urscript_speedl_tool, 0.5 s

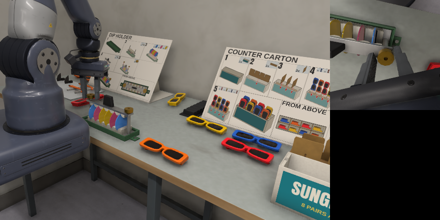R -242 284 865, 0 100 0, -99 0 16, 34. Base. Camera 1180, 2 35 94, 100 -5 0

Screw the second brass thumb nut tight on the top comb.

speedl(in_tool([-0.001, 0.000, -0.004, 0.00, 0.00, -1.66]), a=5)
rq_move(176)
set_base([0.000, 0.000, 0.000])
